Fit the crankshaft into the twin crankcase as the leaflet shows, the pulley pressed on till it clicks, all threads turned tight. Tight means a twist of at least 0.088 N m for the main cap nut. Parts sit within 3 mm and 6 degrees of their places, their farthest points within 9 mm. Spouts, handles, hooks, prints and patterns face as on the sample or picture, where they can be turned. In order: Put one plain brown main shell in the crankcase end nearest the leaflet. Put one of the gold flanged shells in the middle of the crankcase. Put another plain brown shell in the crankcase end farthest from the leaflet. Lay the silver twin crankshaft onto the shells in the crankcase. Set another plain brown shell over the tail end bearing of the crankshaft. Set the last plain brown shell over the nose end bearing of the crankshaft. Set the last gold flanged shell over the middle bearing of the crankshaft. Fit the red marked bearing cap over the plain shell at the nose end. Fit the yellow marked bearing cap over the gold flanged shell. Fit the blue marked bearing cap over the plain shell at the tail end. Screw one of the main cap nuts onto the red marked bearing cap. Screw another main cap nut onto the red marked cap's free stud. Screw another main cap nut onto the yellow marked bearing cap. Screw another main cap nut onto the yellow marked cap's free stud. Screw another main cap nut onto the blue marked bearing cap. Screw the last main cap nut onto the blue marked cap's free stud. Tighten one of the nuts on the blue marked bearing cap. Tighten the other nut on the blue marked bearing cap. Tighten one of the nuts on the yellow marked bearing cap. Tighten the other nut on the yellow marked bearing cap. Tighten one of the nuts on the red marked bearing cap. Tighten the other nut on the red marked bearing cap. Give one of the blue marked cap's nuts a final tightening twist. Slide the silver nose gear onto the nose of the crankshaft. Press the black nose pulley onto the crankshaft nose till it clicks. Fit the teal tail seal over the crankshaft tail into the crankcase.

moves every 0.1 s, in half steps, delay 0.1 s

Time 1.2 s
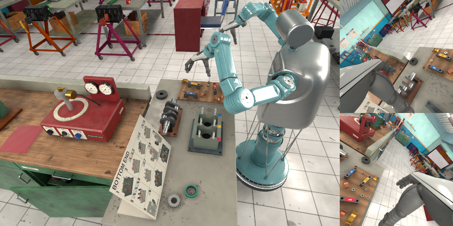C545 R583649565500600500414500550096t515488623i521606624m504606625e652622605 L526646474500600500587500450096t515512623i521394624m504394625e560637401

hold
L493508490500496500500
L482522473500490500500
L466538452500482500500
L455552437500476500500
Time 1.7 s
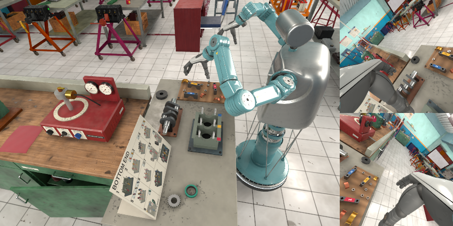C545 R583649565500600500414500550096t515488623i521606624m504606625e652622605 L524649470500600500589500454096t515512623i521394624m504394625e560639399

L451560427500474500500
L450560425500472500500
L448560426500472500500
L448560426500472500500
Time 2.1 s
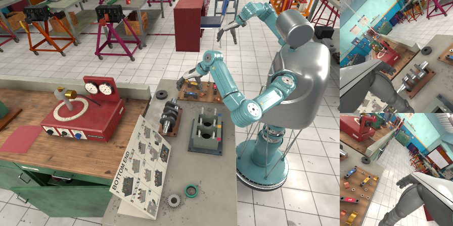C545 R583649565500600500414500550096t515488623i521606624m504606625e652622605 L513662455500600500596500473096t515512623i521394624m504394625e566645390

L448560426500472500500
L448560424500472502500
L448560426498472502500
L449560428498472500500
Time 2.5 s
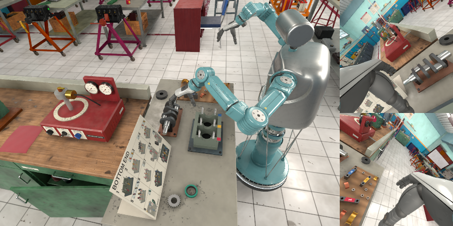C545 R583649565500600500414500550096t515488623i521606624m504606625e652622605 L502675438500600501600500493096t515512623i521394624m504394625e571650384

L457552437500476500500
L468538452500482500500
L482522471500490502500
L491510491500496502500
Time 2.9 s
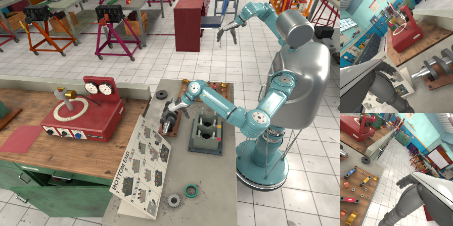C545 R583649564500600500414500550096t515488623i521606624m504606625e652622605 L494685426501600500600499509096t515512623i521394624m504394625e573652382

L498502498
hold
L500500500
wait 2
B500504505
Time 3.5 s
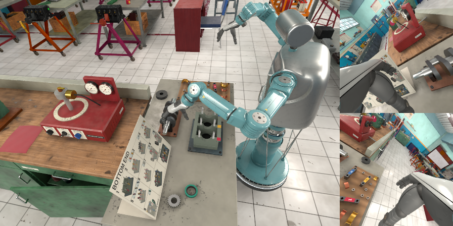C545 R583649565500600500414500550096t515488623i521606624m504606625e652622605 L493685426500600500599500510096t515512623i521394624m504394625e573653382

B501516519
B501531536
B500544551
B500551560
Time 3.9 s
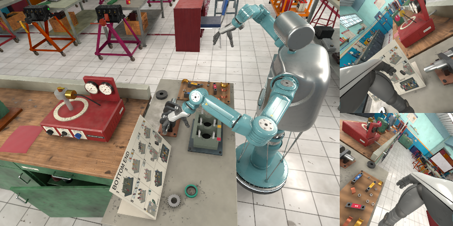C545 R572649550500600499410500543096t515488623i521606624m504606625e641622598 L494685405500600500598500518096t515512623i521394624m504394625e575653371

B500553563
B499550559
B500543550
B500531536
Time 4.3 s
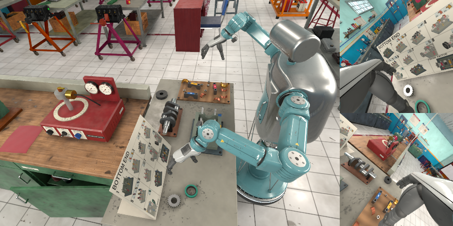C545 R550649510500600500403500526096t515488623i521606624m504606625e610622570 L500686353500600500593500536096t515512623i521394624m504394625e587653335

B500515519
hold
hold
hold
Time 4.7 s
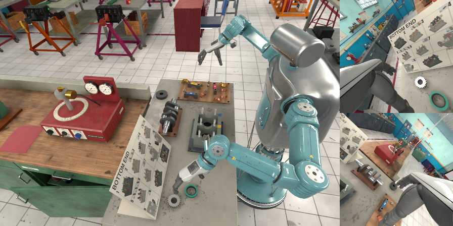C545 R546649499500600500402500521096t515488623i521606624m504606625e599622558 L504685340500600500592500540096t515512623i521394624m504394625e594653322

hold
hold
hold
hold
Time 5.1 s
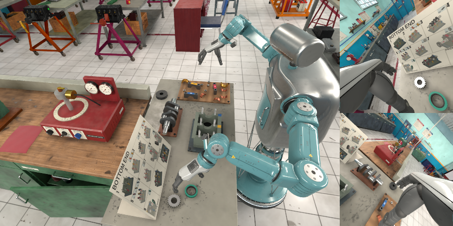C545 R546649500500600500402500521096t515488623i521606624m504606625e600622559 L504685340500600500592500540096t515512623i521394624m504394625e594653323

Rm500498500
Ri498500500m500481499
Ri496500500m500456485
Ri495500500m501444462
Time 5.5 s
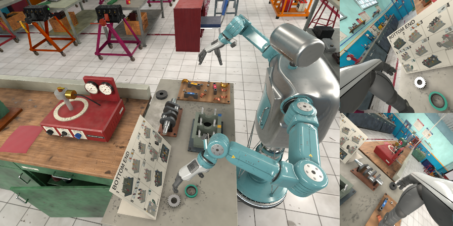C545 R546649500500600500402500521096t515488623i520606624m504595625e600622559 L504685340500600500592500540096t515512623i521394624m504394625e594653323

Rm502457456
Ri498500500m502481467
Rm501495486
Rm501498493
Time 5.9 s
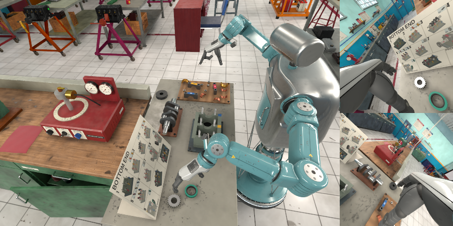C545 R546649500500600500402500521072t515488623i516604624m506544580e600622559 L504685340500600500592500540096t515512623i521394624m504394625e594653323

Ri499499500m500500495
R504510502500494500500t500506501i499494501
R511526507500484500500t500511501i500489501
R521548517500470500500t500512501i500486499
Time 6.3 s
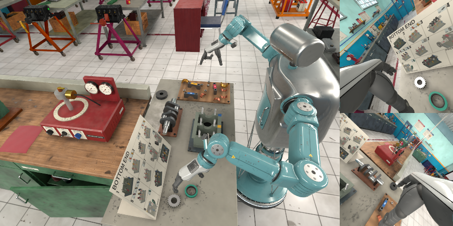C545 R547650500500600500402500518067t515491624i515601625m506544574e600622560 L504685340500600500592500540096t515512623i521394624m504394625e594653323

R532572522500456500500t500511499i500487493
R540592527500446500500t500511494i500487486
R544604531500438498500t500513486i501488484
R548608533500432498500t500511484i501490489e585582566
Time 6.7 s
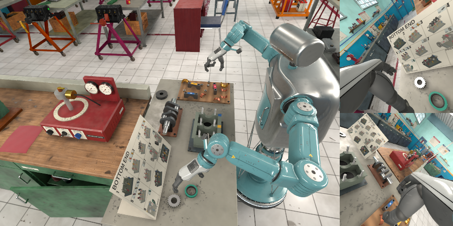C545 R554667505500600500401500484041t516507621i515582615m506544574e607635571 L504685340500600500592500540096t515512623i521394624m504394625e594653323

R549610535500430500500t500509487i501490495e592568551
R549610535500430500500t501511494i500497499
R548610533500430498500i500495500
R548610533500430498500t500505499i501493498m500500499
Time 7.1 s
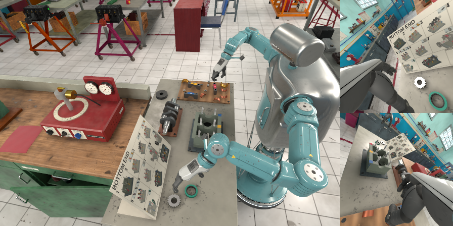C545 R564690512500600500422500438023t516520607i517572608m506544574e626650583 L504685340500600500592500540096t515512623i521394624m504394625e594652323

R547610535500432500500t500499499i500497500m500499500
R544604533500436500500t501500500
R540592529500440500500t501501500m500500501
R532572522500452500500i500497499
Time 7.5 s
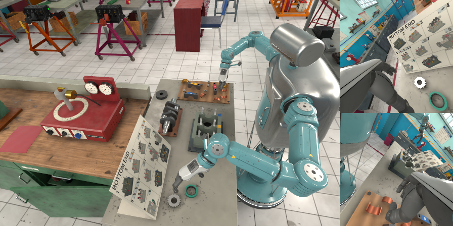C545 R574713519501600500459500409019t517522606i517569607m506543574e637659585 L504685340500600500592500540096t515512623i521394624m504394625e594653323

R521550515500468502500t500509497i501490496m500500497
R511530507500482502500t500501500i500501500m500501500
R504512504m500500501
R500502500502498500500m500500502
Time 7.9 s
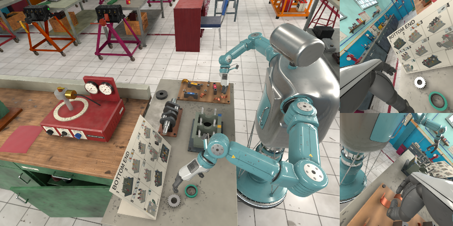C545 R578723522500600499479499402012t517527605i518565606m506544573e638662585 L504685340500600500592500540096t515512623i521394624m504394625e594653323

hold
hold
hold
hold
R502512498
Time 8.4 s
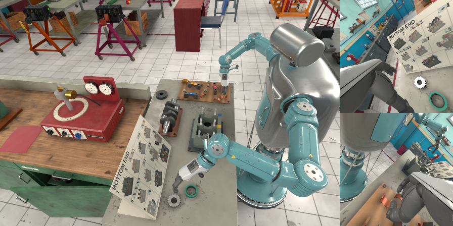C545 R578723522500600500480500402017t517525606i517569607m506543574e638662585 L504685340500600500592500540096t515512623i521394624m504394625e594653323

R504526498498498500500
R502534498
R500534500
R500532500
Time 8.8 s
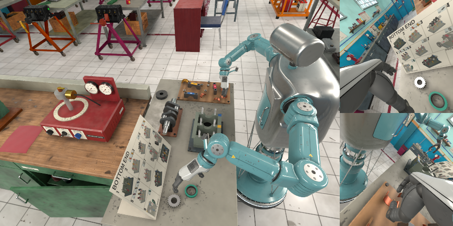C545 R579728521500600499481499402017t517525606i517569607m506543574e637663585 L504685340500600500592500540096t515512623i521394624m504394625e594653323

R500530500
R500528500
R500526500t500503500i500498500e492502499
R500518500t500505500i500495500
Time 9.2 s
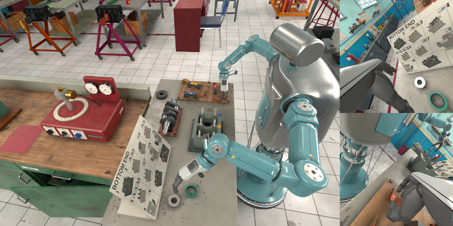C545 R579735521500600499481499402017t517525606i517569607m506543574e636666585 L504685340500600500592500540096t515512623i521394624m504394625e594653323

hold
R500502500i500495500
Ri500496500
Rt500501500i500496500
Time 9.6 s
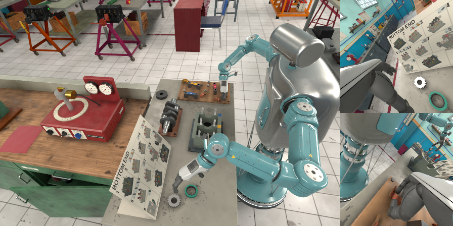C545 R579736521500600499480499402009t517530606i518564607m506543574e635666584 L504685340500600500592500540096t515512623i521394624m504394625e594653323

Rt500502500i500496500
Rt500503500i500496500
Rt500499500i500499500
Rt500502499i500498499m500500499
Rt501504498i501496498m500500497
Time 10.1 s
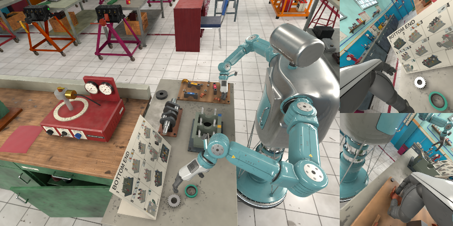C545 R579736521500600499480499402007t517530607i518562608m506543574e635666584 L504685340500600500592500540096t515512623i521394624m504394625e594653323

hold
Rt501505498i501495498m500500497
Rm500500497
Rm500500497
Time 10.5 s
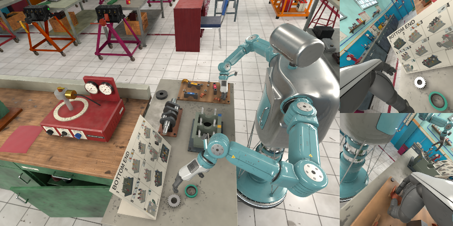C545 R578736521500600499480499402007t518531606i518562608m506543571e635666584 L504685340500600500592500540096t515512623i521394624m504394625e594653323

R502500500
R502490500m500500497
R500474500
R498450498
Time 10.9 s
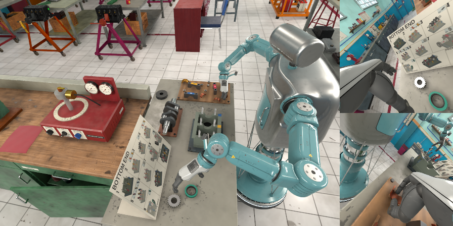C545 R579735521500600499481499402007t518531607i518562608m506543567e636665585 L504685340500600500592500540096t515512623i521394624m504394625e594653323

R495430492m500500497
R493406482
R488388475
R483384463500500498500m500501498
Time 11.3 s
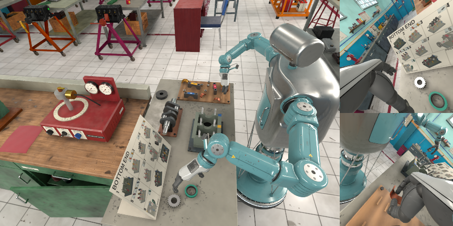C545 R578718519500600499480499402007t518531607i518562608m506544564e636662585 L504685340500600500592500540096t515512623i521394624m504394625e594653323

R478388449e445468490
R471394438e429464483
R469400430e418464474
R464408422e411458462
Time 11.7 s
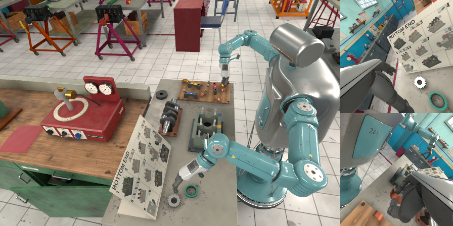C545 R573694507500600500480500402007t518531607i518562608m506545563e626655583 L504686340500600500592500540096t515512623i521394624m504394625e594653323

R462414415500500500500e406458453
R459424407e403456439
R457434403e411454432
R455442399
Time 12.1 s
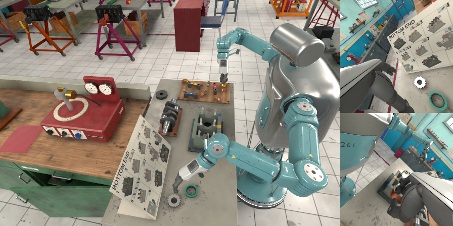C545 R564676489501600500481500402007t518531607i518562608m506545563e606646573 L504685340500600500592500540096t515512623i521394624m504394625e594653323

R454450395500502502500
R452460389
R450470387e436466398
R448482385e446472396
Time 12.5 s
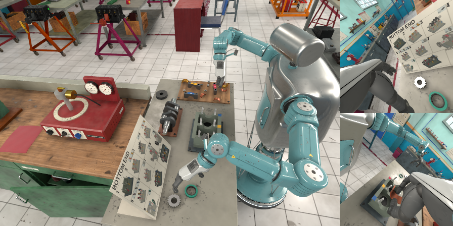C545 R554666466501600501480501402007t518531607i518562608m506545563e589637554 L504685340500600500592500540096t515512623i521394624m504394625e594652323

R448494385e452482389
R448510385e460498389
R448524387e468510388
R450544393e476518391
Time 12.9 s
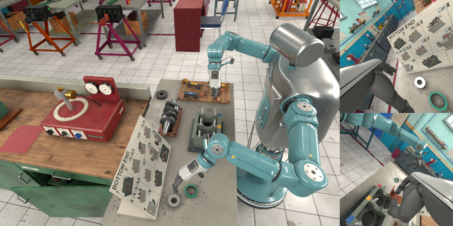C545 R543666441501600501480501402007t518531607i518562608m506545563e578633530 L504685340500600500592500540096t515512623i521394624m504394625e594653323

R455562401e487518399
R460584417e490532411
R465598432
R474610452
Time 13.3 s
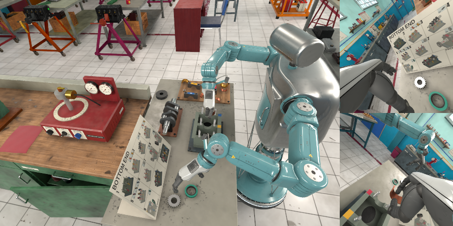C545 R535680421501600501480501402007t518531607i518562608m506545563e574637507 L504685340500600500592500540096t515512623i521394624m504394625e594653323

R484612469
R489594485
R495566492
R498532498
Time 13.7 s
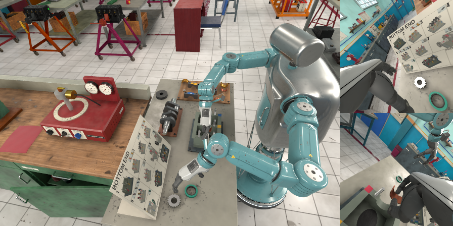C545 R532701415501600500480500402007t518531607i518562608m506545563e573650498 L504685340500600500592500540096t515512623i521394624m504394625e594653323

R500510500
hold
hold
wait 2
R498520500498498500500
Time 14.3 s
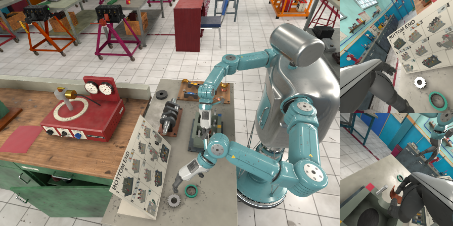C545 R532703415500600500480500402007t518531607i518562608m506545563e573653498 L504685340500600500592500540096t515512623i521394624m504394625e594652323

R498542500496496500500
R498554502
R498554500
R500544500
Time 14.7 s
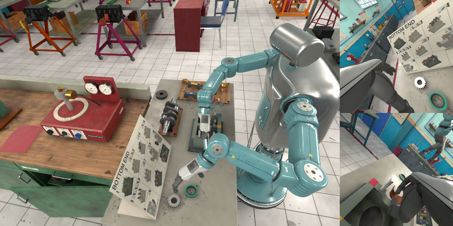C545 R531712415500600498481498402007t518531607i518562608m506545563e573658498 L504685340500600500592500540096t515512623i521394624m504394625e594653323

R502530500
R500522500
R500522500
R500524500t499505497
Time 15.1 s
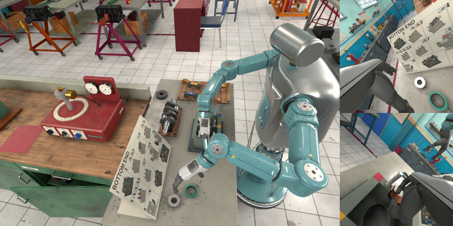C545 R531718415500600498481498402007t518531606i518562607m506545563e574662498 L504685340500600500592500540096t515512623i521394624m504394625e594652323

R500528500
R500524502
hold
R498518500t500504499
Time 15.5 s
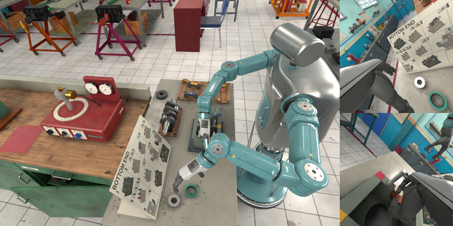C545 R532720415500600498481498402007t518532605i518562606m506545563e574664498 L504685340500600500592500540096t515512623i521394624m504394625e594652323

hold
hold
R498510500
R500504500t500503500i500496500
R500502500t500501500i500498500
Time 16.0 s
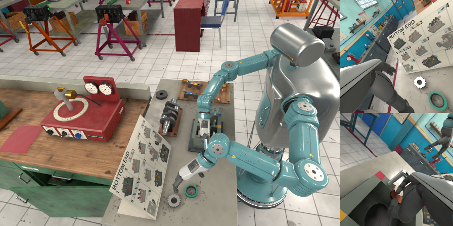C545 R531720415500600498481498402007t518531606i518562606m506545563e574664498 L504685340500600500592500540096t515512623i521394624m504394625e594653323

Rt500500499i500501499
Rt500498500
Rt500497500i500502500
Rt500496500i500503500
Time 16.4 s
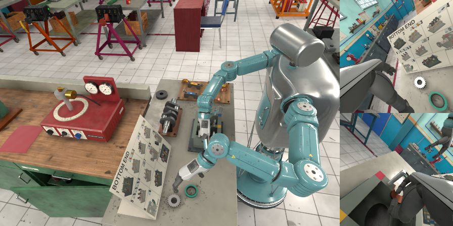C545 R531720415500600498481498402008t518531605i518563606m506545563e574664498 L504685340500600500592500540096t515512623i521394624m504394625e594653323

Rt499495501i499505500
Rt499495501
Rt500497500i500502500
Rt500499499
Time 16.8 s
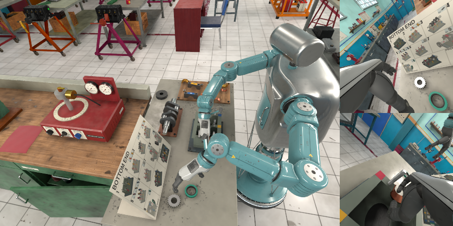C545 R531720415500600499481499402016t517525606i517568606m506545563e574664498 L504685340500600500592500540096t515512623i521394624m504394625e594653323

hold
Rt500501500
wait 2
R500480500
R500456500t499496500i499503500m500499503
R500432504500504500500i499504501m500499506
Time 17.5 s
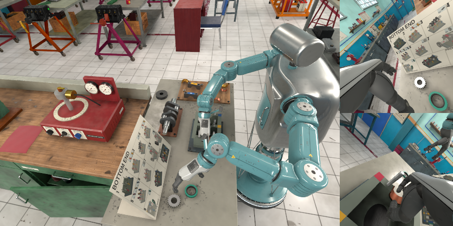C545 R531717415500600498481498402015t517526605i518568606m506545563e574663498 L504685340500600500592500540096t515512623i521394624m504394625e594653323

R503418508500508498500t499496501
R505402518500520498500t500498501m500500506
R510392527500534500500i500501501m500500506
R517400541500550500500
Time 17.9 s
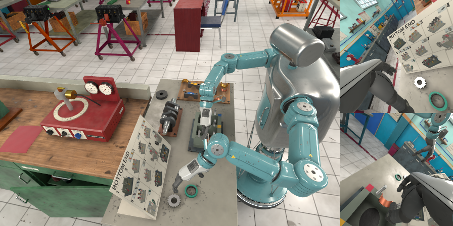C545 R532698417500600498471498404021t516522606i517572607m506543570e573653502 L504685340500600500592500540096t515512623i521394624m504394625e594653323

R522418553500562498500m500500503
R524442558500568498500e516426555
R524458558500570498500e519440547
R524472560500570498500
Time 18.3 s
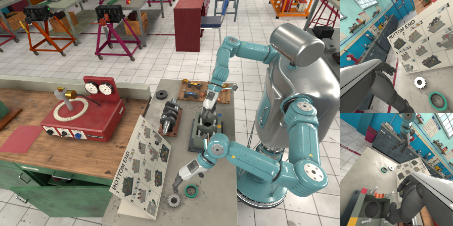C545 R537682428499600499432499427021t517522606i517572608m506543574e575635516 L504685340500600500592500540096t515512623i521394624m504394625e594652323

R525480562500570498500
R525488564500570498500
R527496566500570498500
R527502570502572498500e521460509
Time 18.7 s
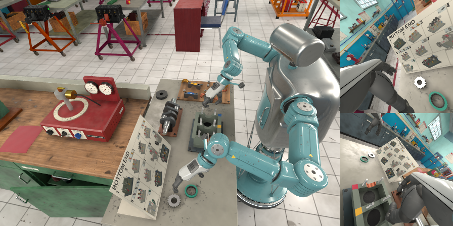C545 R542678442499600498405499469021t517522606i517572608m506543574e579625522 L504685340500600500592500540096t515512623i521394624m504394625e594652323

R527506572502572498500e518464505
R529510574502570498500e515474507
R532516578500570498500e511484509
R534522582500570498500e509490511
